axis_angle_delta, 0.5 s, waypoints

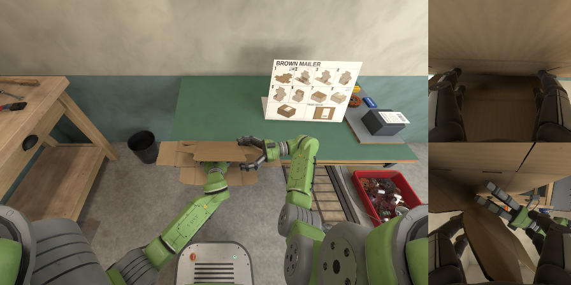R 486 -118 88, 0 97 -24, -100 -2 -10, 102, tips 19 -60 146, 18 58 147, -18 58 147, -18 -58 147. L 521 -6 29, 86 1 -50, -1 100 0, 126, tips 18 74 146, 18 -75 146, -18 -74 147, -18 74 147. Base. Head 0 54. Camera 104 -1 706, 58 0 -81, 0 -100 0

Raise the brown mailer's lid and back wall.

right position: 1.9 0.2 2.6; rotation: 0.09 0.97 -0.22 9.0; gripper: 9.6; thumb: 0.0 0.6 0.1; index: 0.0 0.1 0.0; middle: 0.0 0.1 0.0; ring: 0.0 0.0 0.0
left position: 0.4 0.1 -0.6; rotation: 0.01 1.00 -0.01 14.2; gripper: 11.7; thumb: 0.2 -0.3 0.2; index: 0.0 0.5 0.2; middle: 0.0 0.0 0.0; ring: 0.0 0.0 0.0
base: 0.0 0.0 0.0
